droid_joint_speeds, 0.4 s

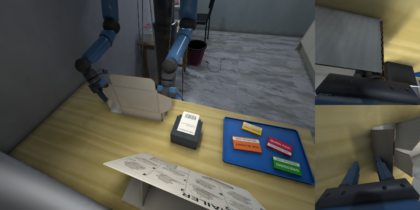R joints -7 14 70 21 -82 -6, 510 -82 34, 0 36 -93, -18 92 35, 48. L joints 3 -17 97 -7 -43 11, 452 256 33, 60 12 -79, -19 98 0, 13. Torso joints 831. Base. Camera 897 492 635, -57 -35 -75, -45 89 -7

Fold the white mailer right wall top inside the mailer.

[0.04, -0.09, 0.24, 0.39, -0.07, 0.00, 0.49, 0.00, 0.00, 0.00, 0.00, 0.00, 0.00, 0.91, 0.000, 0.000, 0.000, 0.000]
